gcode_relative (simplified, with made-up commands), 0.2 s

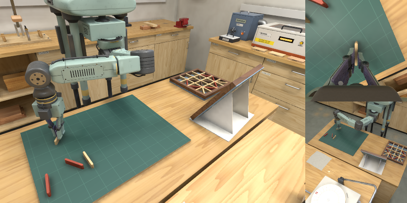R 517 -388 43, 0 0 -100, -59 -81 0, 7. Base. Camera 1146 -441 548, -65 53 -55, 61 79 4

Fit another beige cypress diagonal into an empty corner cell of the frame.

G91 G1 X-0.5 Y3.6 Z17.8 A0.0 B0.0 C0.0 S0.5
